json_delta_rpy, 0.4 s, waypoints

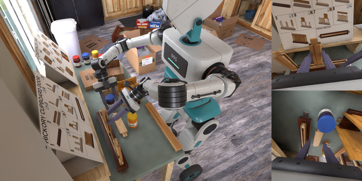R 470 -90 902, -4 56 -83, -100 -8 0, 56. L 528 40 978, 84 1 -54, 2 -100 0, 45. Base. Camera 594 627 1705, -26 -68 -69, -92 39 -4

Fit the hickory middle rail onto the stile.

{"right": {"position": {"x": 0.1, "y": -0.2, "z": 0.8}, "rotation": {"roll": -0.2, "pitch": 0.0, "yaw": -0.2}}, "left": {"position": {"x": 0.0, "y": 0.0, "z": -8.0}, "rotation": {"roll": -0.2, "pitch": 0.1, "yaw": 0.1}, "grip": 0.26}, "base": {"forward": -0.6, "left": -0.1, "turn_left": 0.0}}
